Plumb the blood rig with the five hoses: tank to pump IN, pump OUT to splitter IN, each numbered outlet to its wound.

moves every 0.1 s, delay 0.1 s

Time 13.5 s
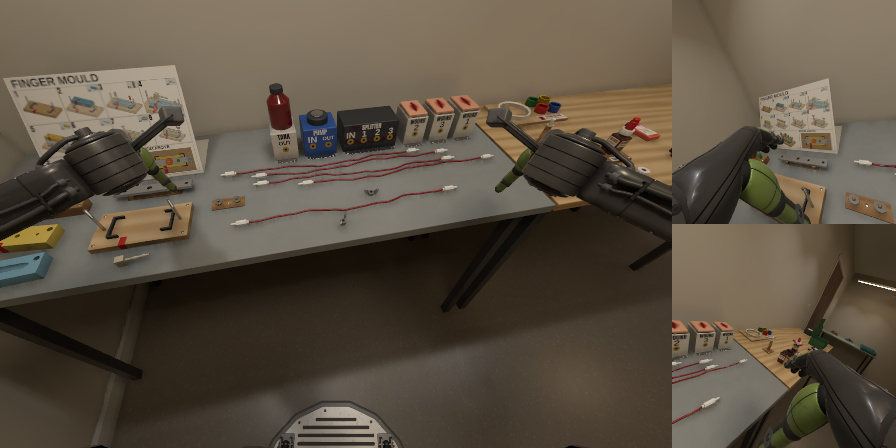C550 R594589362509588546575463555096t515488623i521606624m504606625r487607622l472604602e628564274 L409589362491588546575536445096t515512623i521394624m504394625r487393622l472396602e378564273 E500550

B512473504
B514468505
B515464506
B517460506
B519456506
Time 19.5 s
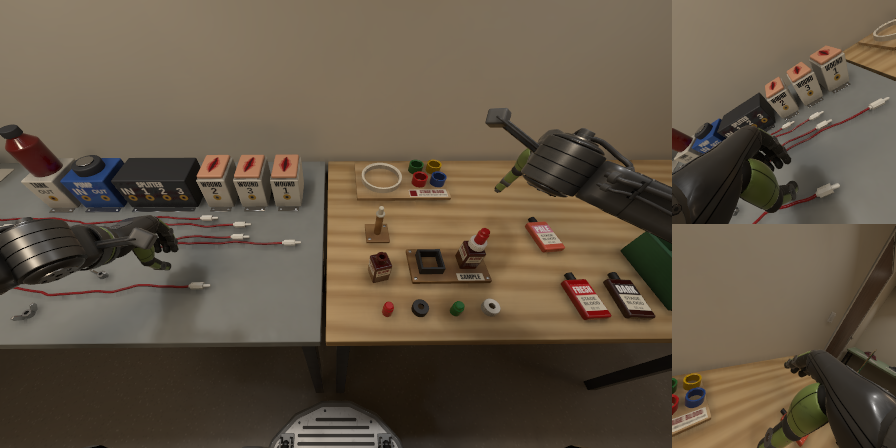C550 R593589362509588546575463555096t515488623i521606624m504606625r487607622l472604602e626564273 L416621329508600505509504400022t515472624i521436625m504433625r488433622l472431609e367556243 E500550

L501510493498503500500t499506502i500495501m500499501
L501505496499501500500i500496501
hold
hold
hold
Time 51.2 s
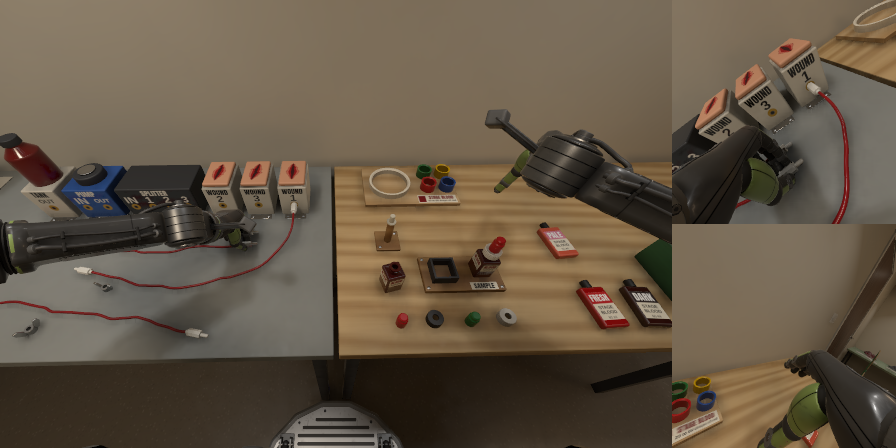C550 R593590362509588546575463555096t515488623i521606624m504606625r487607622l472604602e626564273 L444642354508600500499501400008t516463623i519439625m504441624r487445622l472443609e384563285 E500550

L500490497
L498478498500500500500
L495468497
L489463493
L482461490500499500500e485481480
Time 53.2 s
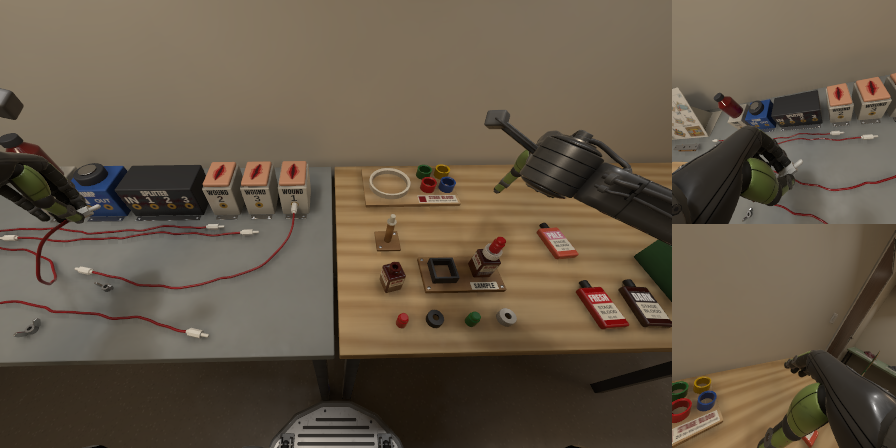C550 R593590362509588546575463555096t515488623i521606624m504606625r487607622l472604602e626565273 L397584326523597496550484415008t515463623i519439625m503441625r487445622l472443609e367553239 E500550

L542516488497488497500
L546519488496488497500
L547519489496488497500
L546519489497488497500e507490534
L546520489497488497500e510489540
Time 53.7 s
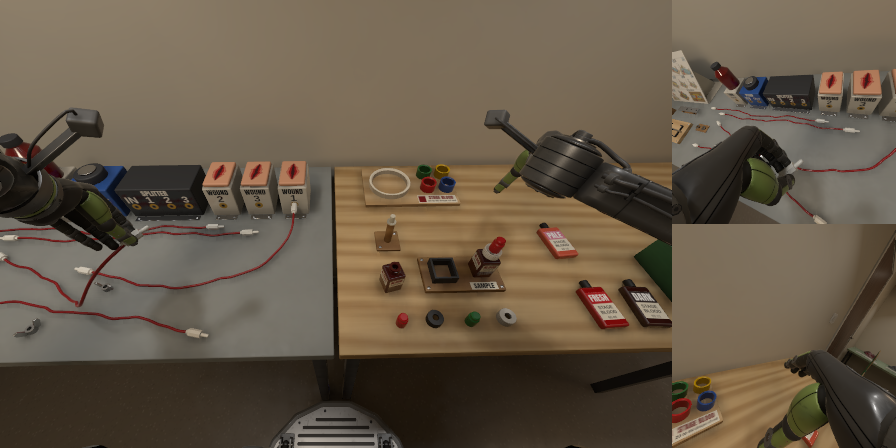C550 R593590362509588546575463555096t515488623i521606624m504606625r487607622l472604602e626565273 L419592320530595496566476429008t514463623i519439625m503441625r487445622l472443609e368551249 E500550

L544519489497488497500e514490544
L543520490496488497500e517492547
L533520498496487497500e518494542
L521521506497487496500
L505523516497487496500t501471486i501521491
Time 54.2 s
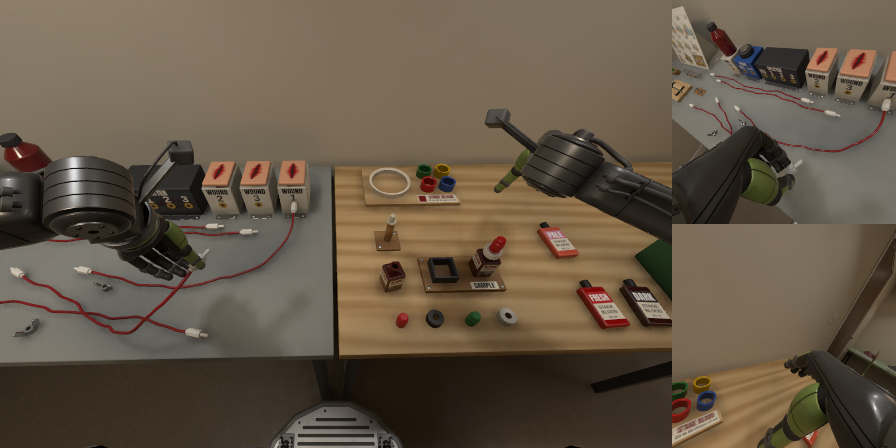C550 R593589362509588546575463555096t515488623i521606624m504606625r487607622l472604602e626564273 L442603316535594498579469447008t514463623i519439625m503441625r487445622l472443609e375545272 E500550

L491525526497488497500
L481525533497488497500
L477525535497488497500t506466483i501520492m501511496r500501500l500502500
L476526536498488497500
L477525536498488497500
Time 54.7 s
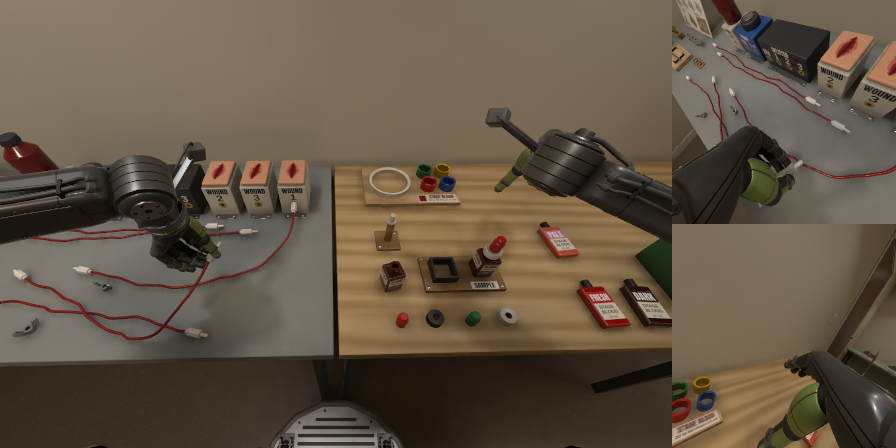C550 R593589362509588546575463555096t515488623i521606624m504606625r487607622l472604602e626564273 L438617331541591501587461469008t514463623i519440625m503440625r487446622l472443609e379550278 E500550

L479522532498489497500e507507511
L483518527499492498500e508504511
L488512518500495499500
L493507510
L497502504
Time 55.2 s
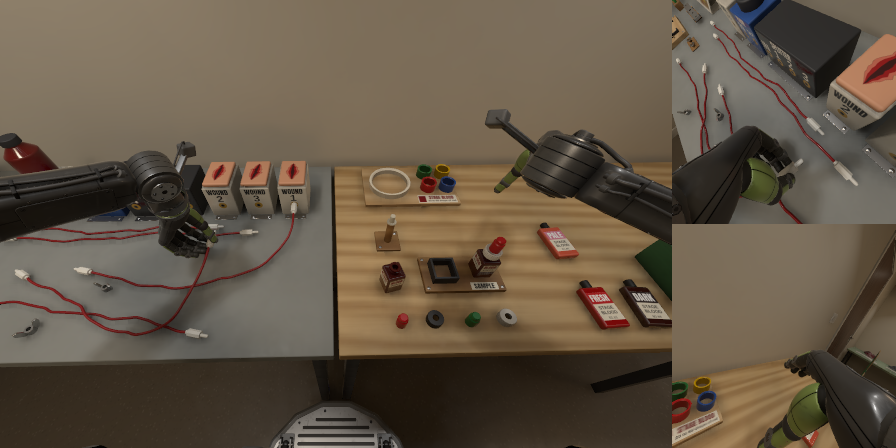C550 R593590362509588546575463555096t515488623i521606624m504606625r487607622l472604602e626564272 L428629347545589505589456486008t516463623i520439626m503440626r487446622l472445609e382554283 E500550

hold
hold
L500499499500499500500
hold
L499499500
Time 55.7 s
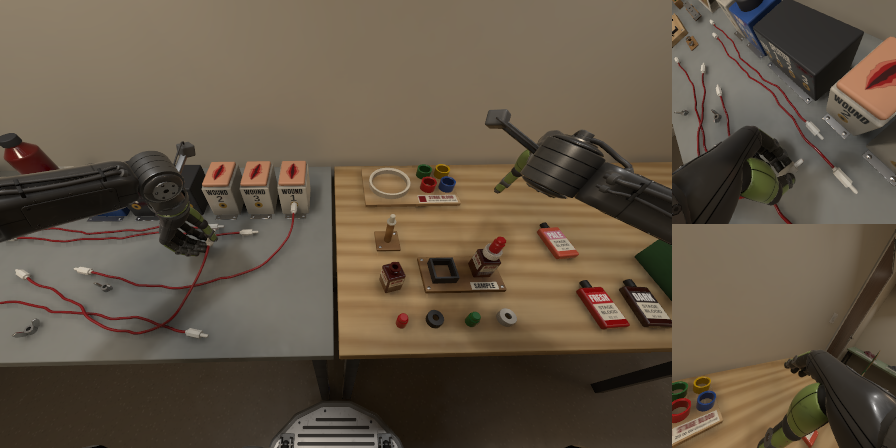C550 R593589362509588546575463555096t515488623i521606624m504606625r487607622l472604602e626564273 L427630349545589506589456486008t516463623i520439626m503440626r487446622l472445609e382555284 E500550

L499500505
L499501512500499500500
L498504523499498500500
L496506532499498501500
L497505533499498501500
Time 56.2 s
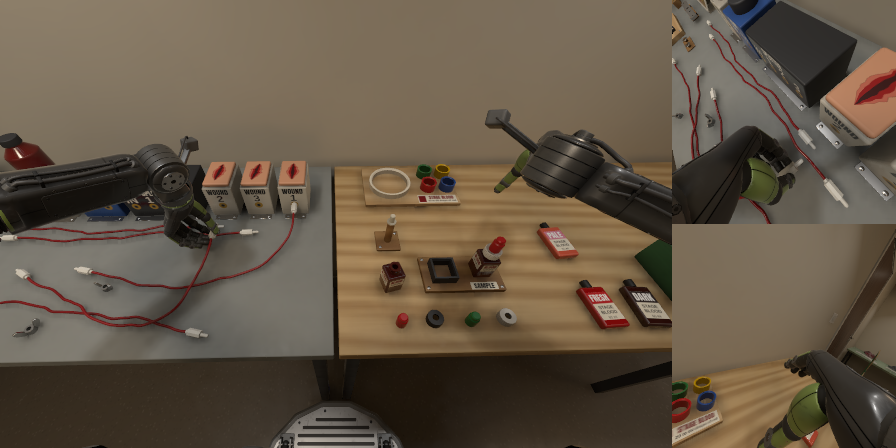C550 R593589362509588546575463555096t515488623i521606624m504606625r487607622l472604602e626564273 L426632357545589506589456489008t516463623i520439626m503440626r487446622l472445609e386556288 E500550

L498503530499498500500
L498501524e517501515
L498499517501499500500
L499498513
L500498510
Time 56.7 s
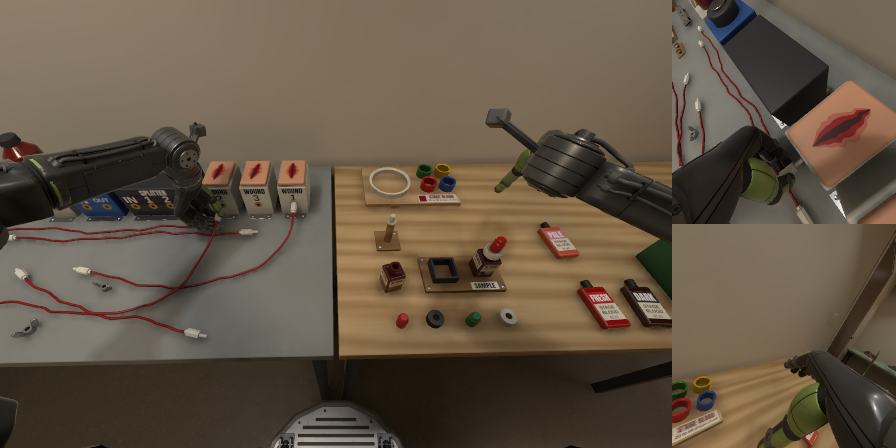C550 R593589362509588546575463555096t515488623i521606624m504606625r487607622l472604602e626564272 L425633370544589506589456491008t516463623i520439626m503440626r487446622l472445609e395557297 E500550

L500499506
L500499503
hold
hold
hold
L500498502500499500500t505460477i500526488m502514493r500501500
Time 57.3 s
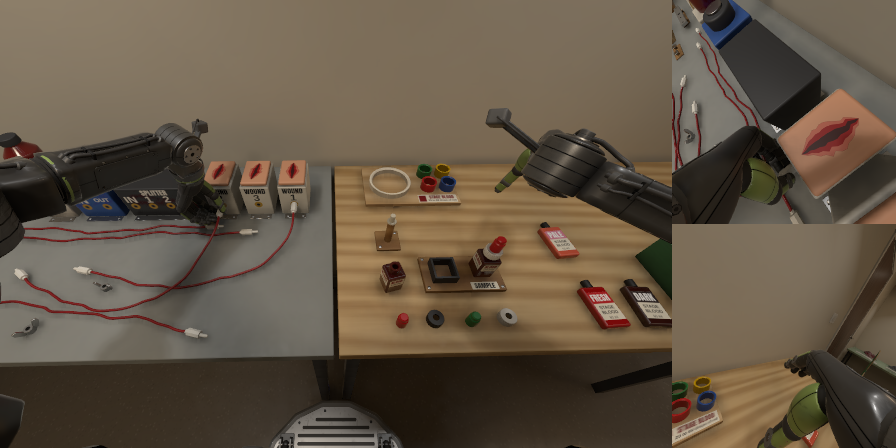C550 R593589362509588546575463555096t515488623i521606624m504606625r487607622l472604602e626564273 L426633373544589506589456492008t516462623i520438626m503440626r487446622l472445609e398558299 E500550

L500498504499497500500t506459475i499527488m502515493
L501498506499497500500
L501498507499497500500t506459475i500528488
L501498507499497500500m500516493l501501500
L502497508499497500500
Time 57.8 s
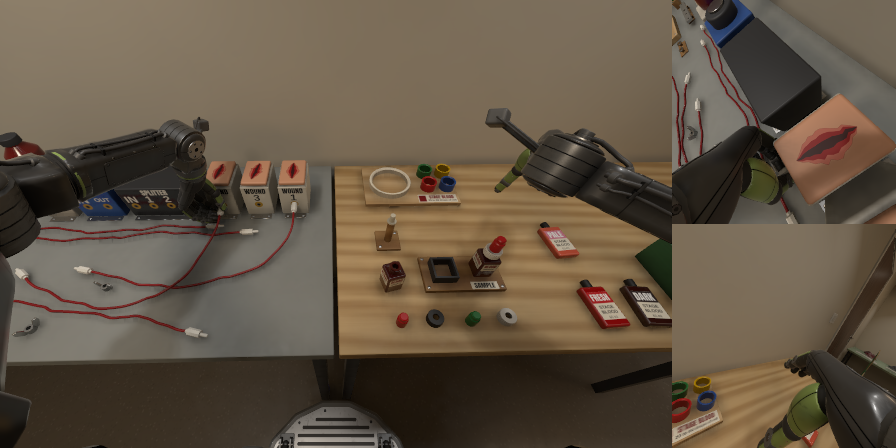C550 R593589362509588546575463555096t515488623i521606624m504606625r487607622l472604602e626564273 L426633375544590505590456497008t515462623i523439626m505439626r487446622l472445609e401559301 E500550

L502497509500497499500
L502497511500497499500t507458475m501517492r501503499l500501500
L502496512500497500500
L503496511500496500500
L503496512501496499500
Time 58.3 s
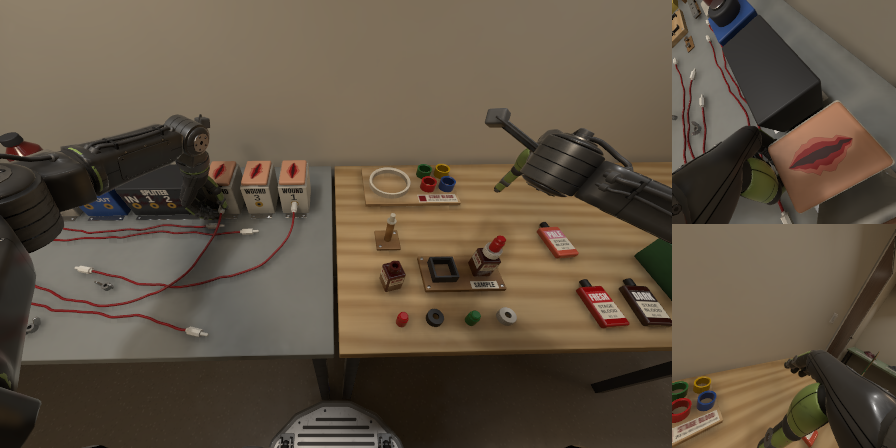C550 R593589362509588546575463555096t515488623i521606624m504606625r487607622l472604602e626564274 L426634377544590504590456505008t513462623i522439626m504439627r487444623l473446609e405560305 E500550

L503496514501497499500i498528487r501509496
hold
hold
hold
L502496509504503499500
